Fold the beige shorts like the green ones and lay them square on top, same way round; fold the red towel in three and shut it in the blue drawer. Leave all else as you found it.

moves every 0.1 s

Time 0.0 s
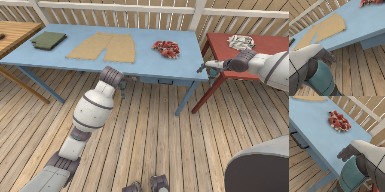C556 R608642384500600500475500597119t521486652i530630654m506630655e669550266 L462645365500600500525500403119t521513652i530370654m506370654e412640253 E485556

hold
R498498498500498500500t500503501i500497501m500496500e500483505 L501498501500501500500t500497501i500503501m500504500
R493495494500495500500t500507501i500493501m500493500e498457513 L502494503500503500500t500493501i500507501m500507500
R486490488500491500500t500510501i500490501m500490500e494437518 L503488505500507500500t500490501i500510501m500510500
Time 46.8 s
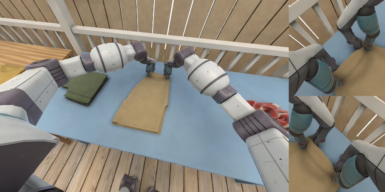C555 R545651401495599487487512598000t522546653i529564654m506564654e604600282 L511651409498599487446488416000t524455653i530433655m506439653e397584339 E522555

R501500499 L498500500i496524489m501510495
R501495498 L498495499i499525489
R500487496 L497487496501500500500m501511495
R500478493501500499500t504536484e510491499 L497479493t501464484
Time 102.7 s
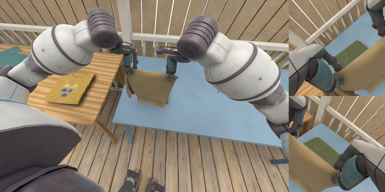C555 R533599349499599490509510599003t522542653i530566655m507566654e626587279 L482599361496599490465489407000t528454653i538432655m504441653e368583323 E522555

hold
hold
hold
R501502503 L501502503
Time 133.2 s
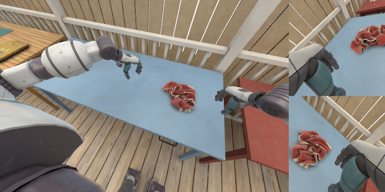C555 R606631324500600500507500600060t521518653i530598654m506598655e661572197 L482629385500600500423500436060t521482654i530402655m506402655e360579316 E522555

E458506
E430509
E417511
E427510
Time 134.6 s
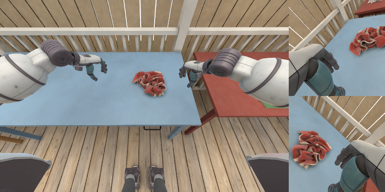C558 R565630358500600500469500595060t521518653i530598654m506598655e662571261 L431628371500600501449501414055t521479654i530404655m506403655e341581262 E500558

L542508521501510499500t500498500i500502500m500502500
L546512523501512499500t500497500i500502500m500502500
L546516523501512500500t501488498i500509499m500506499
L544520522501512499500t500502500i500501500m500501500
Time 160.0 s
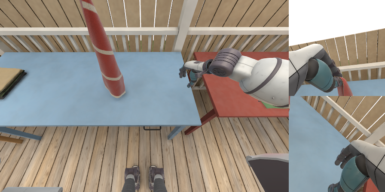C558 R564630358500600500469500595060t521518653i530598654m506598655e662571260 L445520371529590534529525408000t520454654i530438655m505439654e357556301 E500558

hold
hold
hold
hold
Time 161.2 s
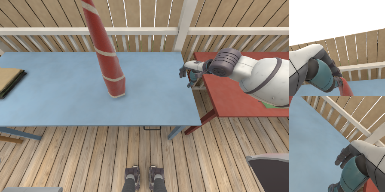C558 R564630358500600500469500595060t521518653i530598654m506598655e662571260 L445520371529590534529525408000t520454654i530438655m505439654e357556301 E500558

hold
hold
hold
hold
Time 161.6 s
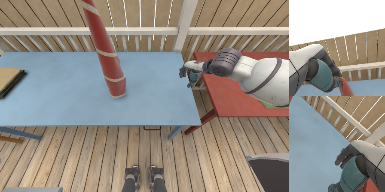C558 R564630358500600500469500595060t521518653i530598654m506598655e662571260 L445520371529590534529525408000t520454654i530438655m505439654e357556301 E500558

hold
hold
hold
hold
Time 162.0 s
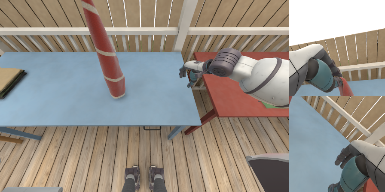C558 R564630358500600500469500595060t521518653i530598654m506598655e662571260 L445520371529590534529525408000t520454654i530438655m505439654e357556301 E500558

hold
hold
hold
hold
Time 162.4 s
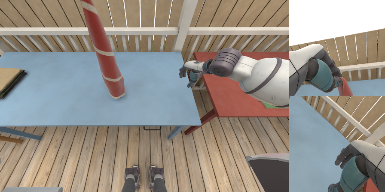C558 R564630358500600500469500595060t521518653i530598654m506598655e662571260 L445520371529590534529525408000t520454654i530438655m505439654e357556301 E500558

hold
hold
hold
hold
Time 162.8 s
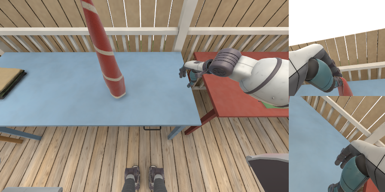C558 R564630358500600500469500595060t521518653i530598654m506598655e662571260 L445520371529590534529525408000t520454654i530438655m505439654e357556301 E500558

hold
hold
hold
hold
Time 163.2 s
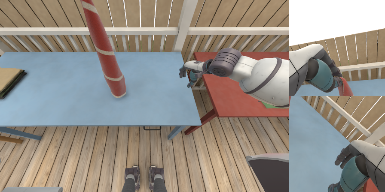C558 R564630358500600500469500595060t521518653i530598654m506598655e662571260 L445520371529590534529525408000t520454654i530438655m505439654e357556301 E500558

hold
hold
hold
hold
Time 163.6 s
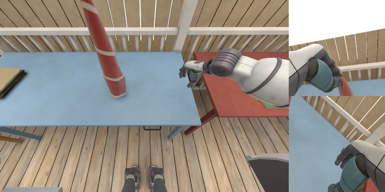C558 R564630358500600500469500595060t521518653i530598654m506598655e662571260 L445520371529590534529525408000t520454654i530438655m505439654e357556301 E500558

hold
hold
hold
hold
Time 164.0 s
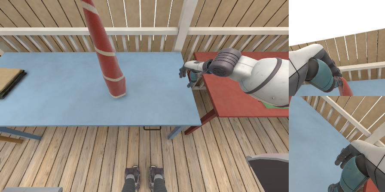C558 R564630358500600500469500595060t521518653i530598654m506598655e662571260 L445520371529590534529525408000t520454654i530438655m505439654e357556301 E500558

hold
hold
hold
hold
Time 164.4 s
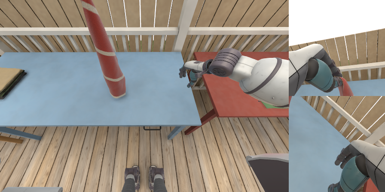C558 R564630358500600500469500595060t521518653i530598654m506598655e662571260 L445520371529590534529525408000t520454654i530438655m505439654e357556301 E500558

hold
hold
hold
hold
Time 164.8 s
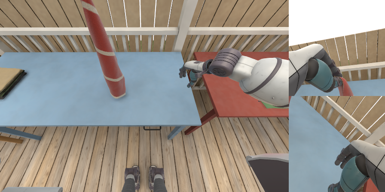C558 R564630358500600500469500595060t521518653i530598654m506598655e662571260 L445520371529590534529525408000t520454654i530438655m505439654e357556301 E500558

hold
hold
hold
hold
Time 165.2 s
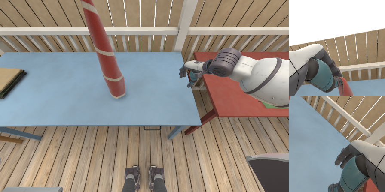C558 R564630358500600500469500595060t521518653i530598654m506598655e662571260 L445520371529590534529525408000t520454654i530438655m505439654e357556301 E500558

hold
hold
L503498497501499501500e499495500
L506497494e497489498
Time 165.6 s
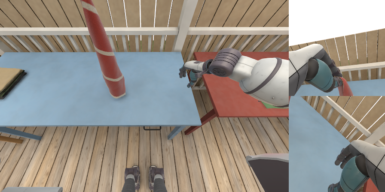C558 R565630358500600500469500595060t521518653i530598654m506598655e662571260 L445520371528590534529526408000t520454654i530438655m505439654e357556301 E500558

L511496489502500501500e495484497
L514496486502500502500e498484500
L518496482503500502500e498480501
L521494479504500502500e500475502
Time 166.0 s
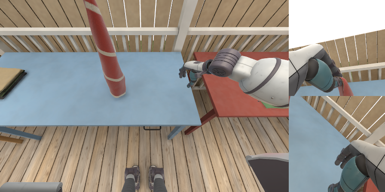C558 R565630358500600500469500595060t521518653i530598654m506598655e662571260 L451518366526589538529530409000t520454654i530438655m505439654e356549302 E500558

L523497477503499503500e500471503
L524497476503499503500e502466503
L524498476503499504500m502511494e502462502
L524502476502499504500e504462503
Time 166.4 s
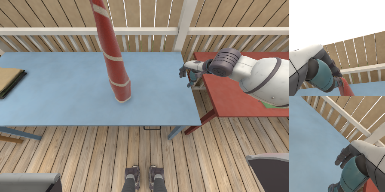C558 R564630358500600500469500595060t521518653i530598654m506598655e662571260 L460518357521588542529536411000t520454654i530438655m505439654e356536303 E500558

L523503476502499504500e506460503
L522504478502499503500e508461503
L520504481502500503500e509466503
L517504484501500503500e509470503
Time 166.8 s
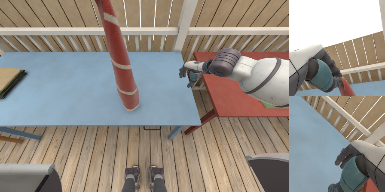C558 R564630358500600500469500595060t521518653i530598654m506598655e662571260 L469519348516587546528541413000t520454654i530438655m506438654e359520304 E500558

L512502488501500502500e507477502
L508503492e505484500
L503504500499500501500e501490498
L499504509e497493494
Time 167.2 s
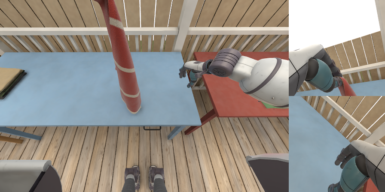C558 R564630358500600500469500595060t521518653i530598654m506598655e662571260 L472520344514587547528542414000t520454654i530438655m506438654e361513304 E500558

L497508517497501501500e494497492
L496509521497501501500e494502494
L496511526496501502500e496506498
L495515530496502503500
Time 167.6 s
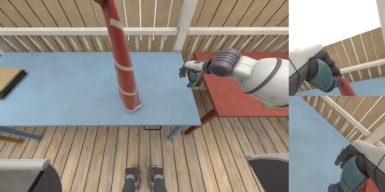C558 R565630358500600500469500595060t521518653i530598654m506598655e662571260 L471524353512590543526539411000t520454654i530438655m506438654e360513302 E500558

L494519535495502503500
L494521538494502503500
L494524541494502503500
L494526541494503503500e500514504
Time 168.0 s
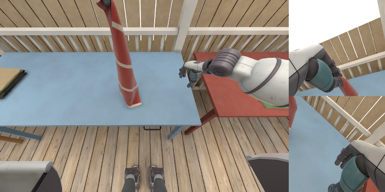C558 R564630358500600500469500595060t521518653i530598654m506598655e662571260 L469533368509594534521532408000t520454654i530438655m506438654e360519304 E500558

L494529540495508505500e498520502
L494530538497512506500e496523500
L494533536498515507500
L494535535498516507500
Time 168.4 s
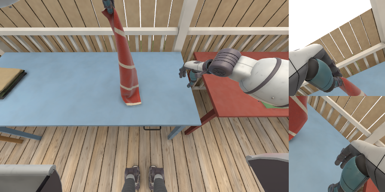C558 R564630358500600500469500595060t521518653i530598654m506598655e662571260 L466546383505596527505527404000t521454653i530438655m506438654e359527305 E500558

L494535534497516507500
L495537533497516508500
L496539532497516508500e501513502
L497538531498516507500e502511503
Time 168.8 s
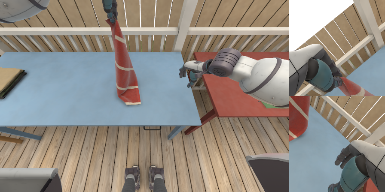C558 R565630358500600500469500595060t521518653i530598654m506598655e662571260 L464561397499598521481521404000t521454653i530438655m506438654e359534306 E500558

L496537530498516507500
L496538528497516507500
L496536528499516507500
L497535527501517506500
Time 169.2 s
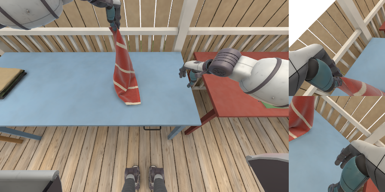C558 R565630358500600500469500595060t521518653i530598654m506598655e662571260 L462576408493598519458514410000t521454653i530438655m506439654e362538308 E500558

L497536525502517505500e505511505
L496535525502517505500
L495534524502517505500
L496535524502517505500
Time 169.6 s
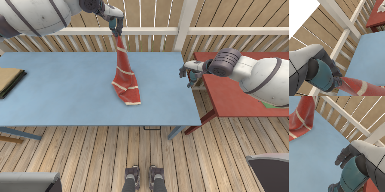C558 R564630358500600500469500595060t521518653i530598654m506598655e662571260 L460591419490597523437511423000t521453653i530438655m506439654e364543311 E500558

L497535524503517505500
L496535523503517505500
L496534522502517505500
L496534521502517505500e514512511
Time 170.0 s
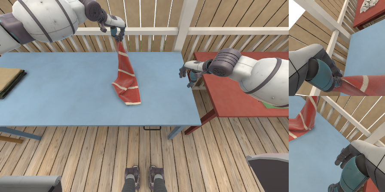C558 R564630358500600500469500595060t521518653i530598654m506598655e662571260 L459605429489595528419508441000t521453653i530438655m506439654e369550315 E500558

L497532520502516505500
L497531518502515505500
L498527516502514504500
L497523513502512504500
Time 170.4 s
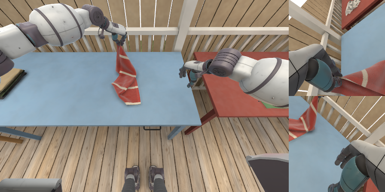C558 R564630358500600500469500595060t521518653i530598654m506598655e662571260 L457618437490594533408504460000t521453653i530438655m506439654e375556319 E500558

L498520511502510503500
L498516509502508503500
L499513506501506502500
L500509505501505502500
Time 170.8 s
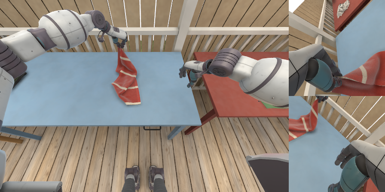C558 R565630358500600500469500595060t521518653i530598654m506598655e662571260 L457625441490593536404501472000t521453653i530438655m506439654e380561321 E500558

L499505503
hold
hold
hold
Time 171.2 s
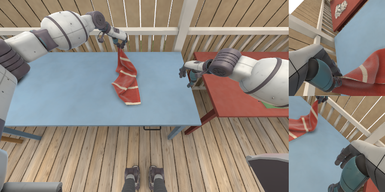C558 R565630358500600500469500595060t521518653i530598654m506598655e662571260 L456626441490593536403500474000t521453653i530438655m506439654e381561322 E500558

hold
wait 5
R493500499t500502500
R484501498500501500500t500507500i500497500m500498500
R472503496t500502500i500499500
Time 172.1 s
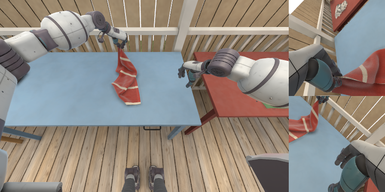C558 R562630358500600500470500595057t522520653i530598654m506598655e661573262 L456626441490593536403500474000t521453653i530438655m506439654e381561322 E500558

R463505495500501500500t500504500i500498500 L500501500
R455507494500502500500t500498500m500499500
R450509493500502500500
R448512492500502500500e468532532
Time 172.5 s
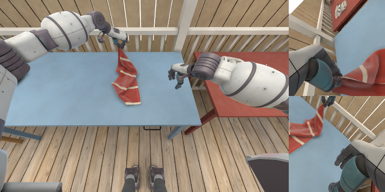C558 R544633355500600500472500596054t521521653i530596654m506596655e652584272 L457627441490593536403500474000t521453653i530438655m506439654e381562322 E500558

R449513492500502500500e466531531
R450514493500502500500e464532529
R451516492500503500500e461533526
R452517493501503500500e460532524
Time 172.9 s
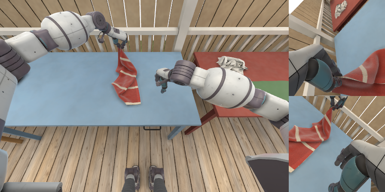C558 R524639352500600500475500597055t521520653i530596654m506596655e638597285 L457627441490593536403500474000t521453653i530438655m506439654e381562322 E500558

R453518493501503500500e459531521 Le500496501
R454521492501503500500e458531517
R454523493502504500500e457530514
R455526493502504500500
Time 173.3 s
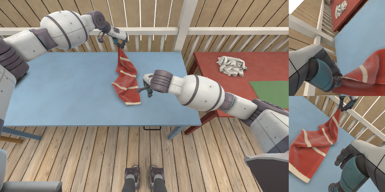C558 R505647350500600501480499598055t521520653i530596654m506596655e621610292 L457626441490593537403500474000t521453653i530438655m506439654e381560322 E500558

R457529492501503500500
R461528494501503500500
R467525495501503500500
R475520496e476514501
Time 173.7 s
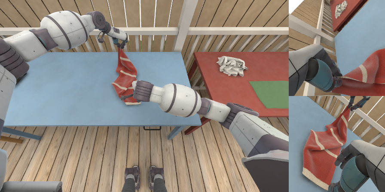C558 R489658347500600502485498599055t521520653i530596654m506596655e605621294 L457626441490593536403500474000t521453653i530438655m506439654e381561322 E500558

R483514497501501500500e484508501
R491508498501501500500e492504500
hold
hold
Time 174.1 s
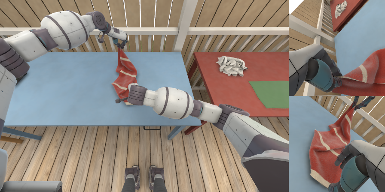C558 R484662347500600503486497599055t521520653i530596654m506596655e600623295 L457627442490593536403500474000t521453653i530438655m506439654e381561322 E500558

hold
hold
hold
R500500494504500501500
R500501488508500501500
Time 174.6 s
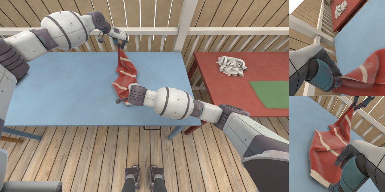C558 R484662346499600505486495599055t521520653i530596654m506596655e601624294 L457627441490593536403500474000t521453653i530438655m506439654e381561322 E500558

R500502483512500502500
R500502483514500502500
R501507483515500502500
R502512486514500502500e509509482
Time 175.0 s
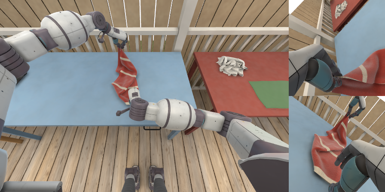C558 R484663340497597523487477596055t521520653i530596654m506596655e603628287 L457627442490593536403500474000t521453653i530438655m506439654e381561322 E500558

R502516489513500502500e508507484
R502516493510500501500
R501511497506500501500
hold
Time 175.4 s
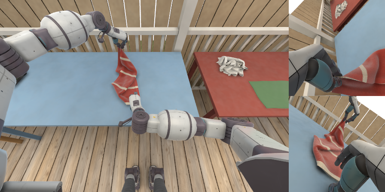C558 R484668337495593537487463592055t521520653i530596654m506596655e606630281 L457626441490593537403500474000t521453653i530438655m506439654e381561322 E500558

hold
hold
hold
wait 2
R500500503498500499500
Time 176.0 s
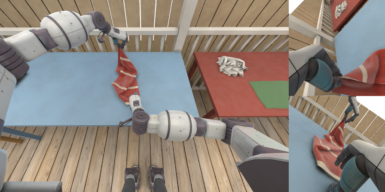C558 R484669337495593537487463592055t521520653i530596654m506596655e606630281 L457627441490593536403500474000t521453653i530438655m506439654e381561322 E500558

R500501508495501499500
R500501512491501499500
R500502514489501499500
R500502514488501499500
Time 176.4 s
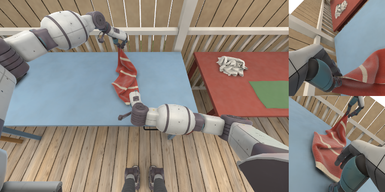C558 R484670342497597525488475596055t521520653i530596654m506596655e604629284 L457626441490593536403500474000t521453653i530438655m506439654e381561322 E500558

R499504513488501498500e493493515
R499504512489500498500e494492515
R499504512489500499500e494493514
R500506509490500499500
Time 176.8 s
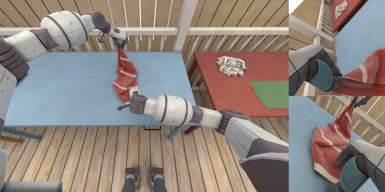C558 R484672346499600509488491599055t521520653i530596654m506596655e602626290 L457627441490593536403500474000t521453653i530438655m506439654e381561322 E500558

R500505507493500499500
R500503504496500500500
hold
Rt500502500
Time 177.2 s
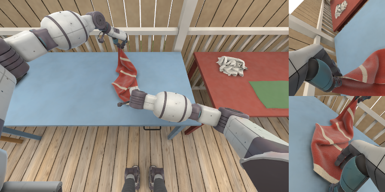C558 R484672347499600503488496599056t521519653i530596654m506596654e600625292 L457627441490593536403500474000t521453653i530438655m506439654e381561322 E500558

hold
hold
Rt500502500
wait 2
R500502501t500504500i500497500m500496500
R500502502t500505500i500495500m500495500
R500502503m500495500
R500502503t500505500i500495500m500495500
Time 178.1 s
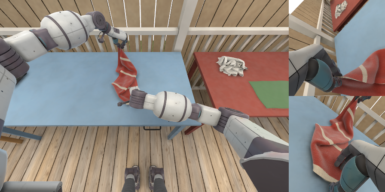C558 R484672348499600503488496599048t522523653i530592654m506591654e600625292 L457626441490593536403500474000t521453653i530438655m506439654e381561322 E500558

R500502503t500505500i500495500m500495500
R500502503m500495500
R500502502501500500500t500505500i500495500m500495500
R499502502t500505500i500495500m500495500
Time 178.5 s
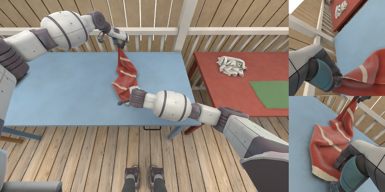C558 R484672349499600504488496599040t522526654i530587654m506586654e600625292 L457627441490593536403500474000t521453653i530438655m506439654e381561322 E500558

R499502502502500500500t500506500m500495500
R500502503t500506499i500495500m500495500
R500502502t500506499i500495500m500495500
R500502503502500500500t500506500m500495500
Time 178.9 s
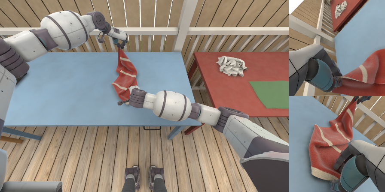C558 R484672350499600505488495599029t522531653i530581655m506580654e600625292 L457627441490593536403500474000t521453653i530438655m506439654e381561322 E500558

R500502502i500495500m500495500
R500502502t500504500i500495500m500495500
R500503502502500500500t500506500i500495500m500495500
R499503503t500507500i500495500m500495500
